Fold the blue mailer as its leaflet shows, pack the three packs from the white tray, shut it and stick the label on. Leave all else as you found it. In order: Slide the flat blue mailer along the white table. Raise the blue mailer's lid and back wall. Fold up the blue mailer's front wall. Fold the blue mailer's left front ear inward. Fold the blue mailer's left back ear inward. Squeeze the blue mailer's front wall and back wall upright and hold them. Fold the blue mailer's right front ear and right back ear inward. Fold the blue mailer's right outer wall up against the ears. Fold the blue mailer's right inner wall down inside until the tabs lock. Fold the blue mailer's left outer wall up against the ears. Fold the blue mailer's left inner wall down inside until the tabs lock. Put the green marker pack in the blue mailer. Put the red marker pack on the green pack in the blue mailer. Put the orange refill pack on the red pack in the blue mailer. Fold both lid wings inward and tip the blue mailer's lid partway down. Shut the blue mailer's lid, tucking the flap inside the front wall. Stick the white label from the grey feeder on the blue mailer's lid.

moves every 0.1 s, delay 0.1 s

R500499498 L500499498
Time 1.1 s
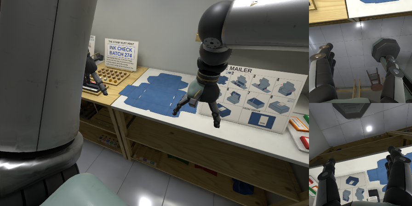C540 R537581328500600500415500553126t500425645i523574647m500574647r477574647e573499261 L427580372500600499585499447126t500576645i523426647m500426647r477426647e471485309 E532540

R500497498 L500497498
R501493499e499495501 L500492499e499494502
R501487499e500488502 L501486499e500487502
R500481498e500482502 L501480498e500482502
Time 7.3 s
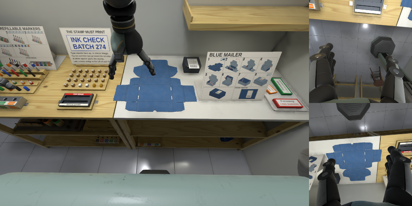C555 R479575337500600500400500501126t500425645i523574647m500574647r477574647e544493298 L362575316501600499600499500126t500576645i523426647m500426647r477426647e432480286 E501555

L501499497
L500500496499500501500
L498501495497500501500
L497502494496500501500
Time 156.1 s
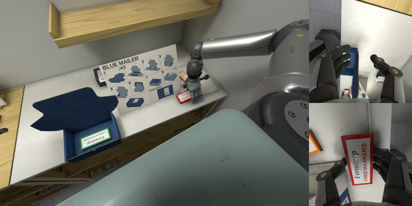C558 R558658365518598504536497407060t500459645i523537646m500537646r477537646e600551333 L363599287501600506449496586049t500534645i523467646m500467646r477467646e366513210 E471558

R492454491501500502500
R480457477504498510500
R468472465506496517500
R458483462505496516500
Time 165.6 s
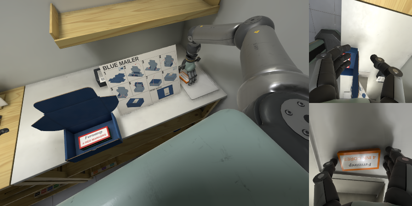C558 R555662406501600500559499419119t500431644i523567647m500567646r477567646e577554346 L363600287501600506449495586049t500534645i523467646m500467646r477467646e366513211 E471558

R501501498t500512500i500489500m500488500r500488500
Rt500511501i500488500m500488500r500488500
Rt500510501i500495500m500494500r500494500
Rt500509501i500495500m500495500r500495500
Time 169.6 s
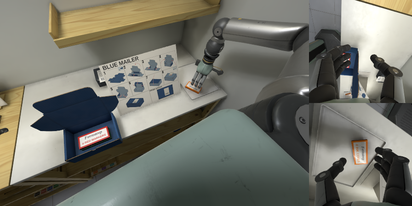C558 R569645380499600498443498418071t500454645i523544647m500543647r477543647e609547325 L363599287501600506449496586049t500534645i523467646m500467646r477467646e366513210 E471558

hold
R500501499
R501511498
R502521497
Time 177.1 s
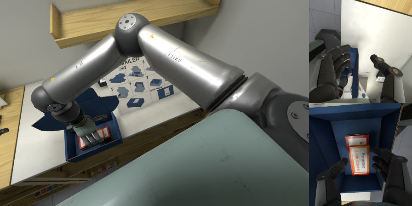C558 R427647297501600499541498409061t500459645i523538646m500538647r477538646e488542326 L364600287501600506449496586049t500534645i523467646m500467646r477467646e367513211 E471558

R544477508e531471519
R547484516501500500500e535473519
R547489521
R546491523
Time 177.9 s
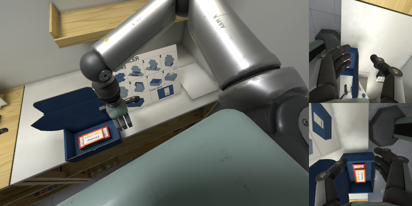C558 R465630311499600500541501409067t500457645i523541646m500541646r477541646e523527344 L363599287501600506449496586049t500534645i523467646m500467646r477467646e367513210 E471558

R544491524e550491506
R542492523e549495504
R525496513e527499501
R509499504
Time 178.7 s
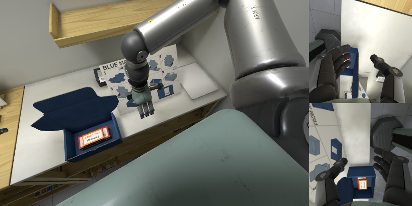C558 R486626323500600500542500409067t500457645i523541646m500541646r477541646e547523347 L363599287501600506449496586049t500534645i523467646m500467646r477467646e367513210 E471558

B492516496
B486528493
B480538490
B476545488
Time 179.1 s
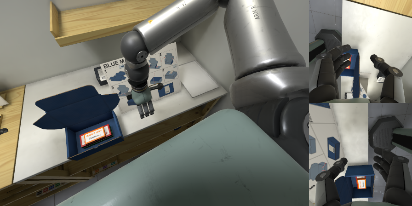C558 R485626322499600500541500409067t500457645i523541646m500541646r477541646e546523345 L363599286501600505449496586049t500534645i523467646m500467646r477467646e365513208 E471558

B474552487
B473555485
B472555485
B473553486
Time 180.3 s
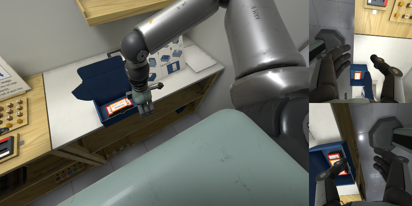C558 R486626324500600500541500409067t500457645i523541646m500541646r477541646e548524348 L364599288501600506449495586049t500534645i523467646m500467646r477467646e368513213 E471558

hold
hold
hold
hold
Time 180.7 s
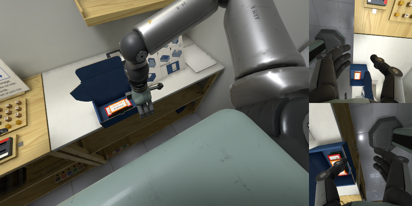C558 R485626322500600500541500409067t500457645i523541646m500541646r477541646e547523347 L363599287501600506449496586049t500534645i523467646m500467646r477467646e367513210 E471558

hold
hold
hold
E508498
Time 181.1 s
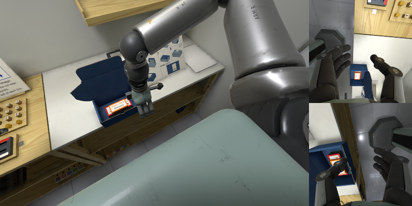C558 R485626323500600500541500409067t500457645i523541646m500541646r477541646e547523347 L363599287501600506449496586049t500534645i523467646m500467646r477467646e367513210 E471558

E532492
E563485
E586479
E590478
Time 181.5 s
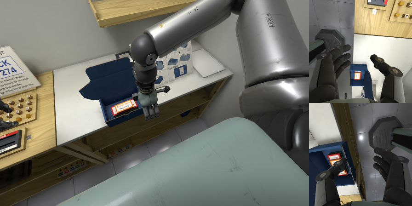C557 R492626323500600500535500406067t500457645i523541646m500541646r477541646e555524343 L367600296502600506455496589049t500534645i523467646m500467646r477467646e365513219 E475557

E570483
hold
hold
hold
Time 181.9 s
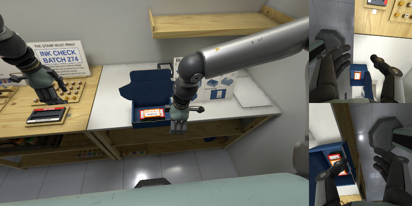C552 R524628319500600500501500400067t500457645i523541646m500541646r477541646e590525316 L398601336503600505488496599049t500534645i523467646m500467646r477467646e370515265 E495552

hold
hold
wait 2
R507488516501498500500t500504500i500496500m500496500r500496500 L520499508500499500500
R514477534501497501500t500505500i500495500m500495500r500495500 L539499517500498500500
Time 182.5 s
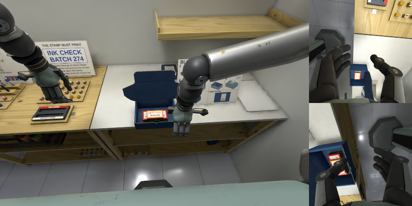C552 R527628318500600500497500400067t500457645i523541646m500541646r477541646e593526312 L402601340504600505492496600049t500534645i523467646m500467646r477467646e371515269 E497552

R518473541501496502500t500505500i500495500m500495500 L547499520500497500500
R518474541502496501500t500505500i500495500m500495500r500495500 L548499520500497500500
R515473540502496501500t500505500i500496500m500496500r500496500e503487493 L546499519501497500500e531493530
R514473539502496501500t500509499i500496500m500496500r500496500e500487494 L543499519501497500500e533494528
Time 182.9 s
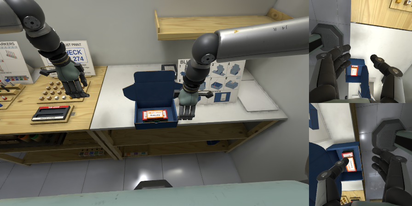C552 R532619332498600502502502400058t500461645i523537646m500537646r477537646e599521307 L417601347503600505489496599049t500534645i523467646m500467646r477467646e381512282 E497552

R514473539502496501500t500501500i500499500m500499500r500499500 L543499519501497499500e534498528
R513475541502496500500t500504500i500498500m500498500r500498500 L544500519500498499500
R508481544502497500500t500499500i500499500m500499500r500499500 L544500519500498500500
R502487547 L544500520501497500500
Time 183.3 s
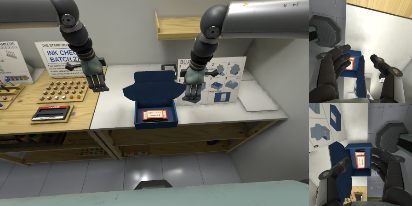C552 R539607350496600504508504400049t500466644i523533646m500533647r477533646e598516305 L437601356503600505484495599049t500534645i523467646m500467646r477467646e396511294 E497552

R498492548 L544499520501497499500
R494495545 L540499517500498499500
R495497527501500500500 L525499509500499500500
R498498508 L508499502
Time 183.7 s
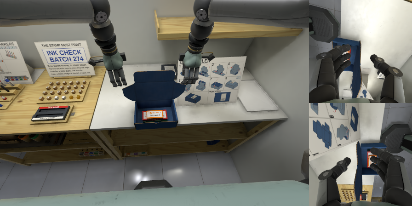C552 R539602373496600504510504401049t500466645i523533646m500533647r477533646e585516311 L458601366503600505480496598049t500534645i523467646m500467646r477467646e412512303 E497552

hold
hold
hold
hold
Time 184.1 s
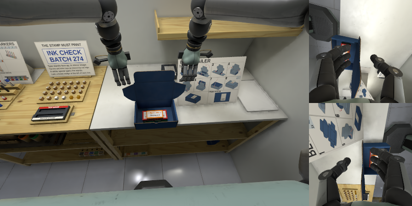C552 R538602376496600505510505401049t500466644i523533646m500533647r477533646e583516312 L460601367503600505480495598049t500534645i523467646m500467646r477467646e415512304 E497552

L499501500
R500500499 L499500500
hold
L499499498
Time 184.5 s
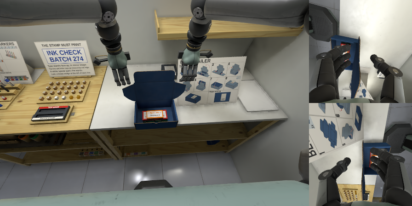C552 R538602376496600505510505401049t500466644i523533646m500533647r477533646e583516312 L460602367503600505480495598049t500534645i523467646m500467646r477467646e415512304 E497552

hold
hold
R500512498t500503500i500497500m500497500r500497500 L500511499t500497500i500503500m500503500r500503500
R500523497500499500500t500504500i500495500m500495500r500495500 L500523498501499500500t500496500i500505500m500505500r500505500
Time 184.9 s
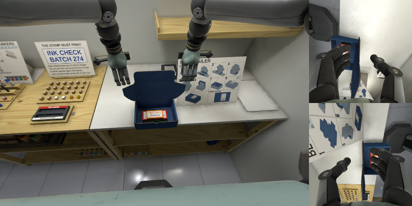C552 R538602376496600505510505401049t500466644i523533646m500533647r477533646e583516312 L460602367503600505480495598049t500534645i523467646m500467646r477467646e415512304 E497552

R500528497t500504500m500495500 L499529498t500496500
R499526498t500504500i500495500m500495500r500495500e497512506 L499527498t500496500i500505500m500505500r500505500e499513506
R500526497t500504500i500495500m500495500r500496500 L499527497t500496500i500505500m500505500r500504500e501513506
R499524496t500504500i500495500m500495500r500496500 L500524497t500496500i500505500m500505500r500504500e501514506
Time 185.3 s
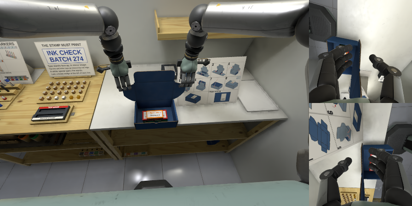C552 R538614375496600505511505401041t500469645i523528646m500528647r477528646e584522314 L459613367503600506479495598041t500531645i523472646m500472646r477472646e413518306 E497552

R500516497t500504500i500495500m500495500r500496500 L500515497t500496500i500505500m500504500r500504500
Rt500504500i500496500m500495500r500496500 L500504498t500496500i500505500m500504500r500504500
Rt500504500i500495500m500495500r500496500 Lt500496500i500505500m500504500r500504500
R499498498500502500500t500504500i500496500m500495500r500496500 L500499498500498499500t500496500i500505500m500504500r500504500
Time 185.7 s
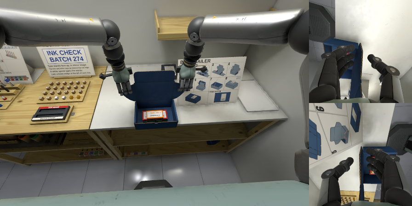C552 R538621375496600505511505401031t500473645i523522646m500522647r477523646e584525315 L459620366503600506479495598032t500527645i523478646m500477646r477477646e413522307 E497552

R498499493498511500500t500504500i500496500m500495500r500496500 L502499494498489498500t500496500i500505500m500504500r500504500
R498499488497521501500t500504500i500496500m500495500r500496500 L503500489497481498500t500496500i500505500m500504500r500504500
R498499486497527502500t500504500i500496500m500495500r500496500 L504500487496477497500t500496500i500505500m500504500r500504500
R498499486497527502500t500504500i500496500m500495500r500496500 L505499487496476497500t500496500i500505500m500504500r500504500
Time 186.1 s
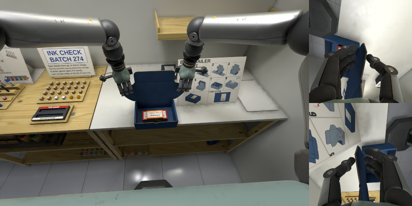C552 R538621373496600503499503400022t500477644i523518646m500517647r477519646e585526315 L460620365504600505468497595024t500523645i523483646m500481646r477481646e411523307 E497552

R497500486496527502500t500504500i500496500m500495500r500496500 L506499489496476497500t500496500i500505500m500504500r500504500
R497500486496527502500t500504500i500496500m500495500r500496500 L506500491497477497500t500501500i500505500m500504500r500504500
R495500488497527502500t500499500i500495500m500495500r500496500e503504500 L507500492498476497500i500505500m500504500r500504500
R493500490497527503500i500495500m500495500r500501500e500497499 L507500492498476497500i500505500m500505500r500504500
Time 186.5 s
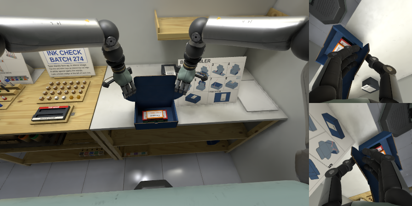C552 R537621367494600500459498409013t500481645i523514646m500511647r477515646e589530314 L462620360507600501436504577016t500520645i523489647m500486646r477485646e408526307 E497552

R492499490497527503500i500495500m500495500r500501500e502499499 L508499493498476496500i500505500r500499500e496506500
R492499490498527503500i500495500e506506499 L508499493499477496500i500504500m500505500r500499500
R491499492498527504500t500501500i500495500e506509500 L508499495499476496500t500499500m500505500
R490499494498527504500t500514495i500495497m500495497r500493497e505509500 L509500496499476496500t500499500m500505500
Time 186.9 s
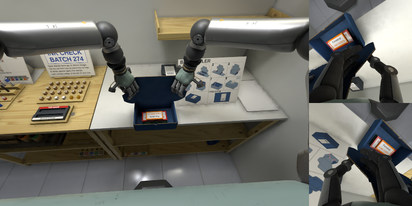C552 R534621363490599500422492438011t500477645i523508647m500505647r477516647e592530313 L466621357512599502411510545015t500524645i523495647m500491646r477487647e405529307 E497552

R488500495499527504500t500526489i500490495m500489494r500486495 L511500497499476496500t500492498i500503499m500502499r500503499
R488500495499527504500t500535481i500486492m500484491r500482492 L511500497499476496500t500478492i500509496m500507496r500510497
R488499496499527504500t500529484i500489494 L510500497500477496500t500467484i500515492m500512493r500516493
R489499495500525504500t500525486i500492496m500482491r500488495 L509500496501479496500t500468483i500514492m500513493r500515493
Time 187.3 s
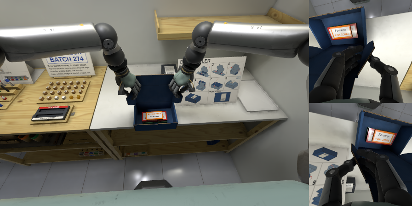C552 R530621361485599503406486469000t500485643i523500643m500501645r477510645e596533313 L470620357515599505402514514011t500524645i523497646m500495646r477488646e403532307 E497552

R490503491507516505500r500491497 L504503493508486496500t500474486i500512494m500513494r500513495
R492507488515505506500i500490495 L498507489516496496500i500513494m500513494r500511496
R493511485519500506500r500493498 L495509485520500496500i500513493e468511483
R493514485520498506500 L494513486521501497500e472513484
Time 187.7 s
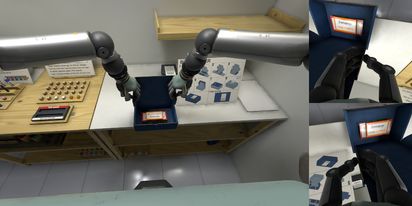C552 R526622358479596518402480496000t500487642i523499643m500501645r477504643e602538310 L471622354519596521403521491000t500514642i523502644m500499644r477495644e396537304 E497552

R493517487521497506500i500488494r500495498 L493516488521503497500m500513493e474518484
R494519489521496506500 L493518490521504498500
R494520490521495504500 L493520491521504499500
R494521491520496503500t500524487i500487492m500482490 L493520491520504499500
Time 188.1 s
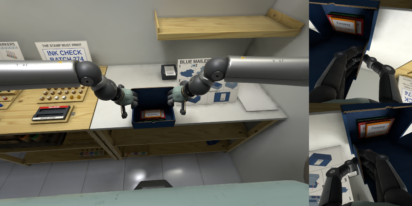C552 R523628354471584545404475486000t500487642i523500644m500501645r477504644e613546304 L469628350523584549403525503000t500514642i523502644m500499644r477495644e384543297 E497552

R494520492518496503500 L493520493518503500500t500476487i500515491m500514493
R495520493517496502500 L493519494517503501500
R498514496512498501500i500485491r500496498e511528485 L494514496511502501500
R500507499e504515493 Li500517490m500514492r500508496e493513490
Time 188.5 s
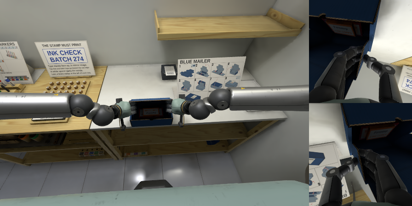C552 R521635352465567565406477473000t500487642i523501644m500501645r477504644e620560297 L467635347526567570404523514000t500513642i523500645m500499644r477497644e374558288 E497552

hold
hold
R499500500500500500500t500523488i500484490m500481489 L497502501
Li500519489m500515492
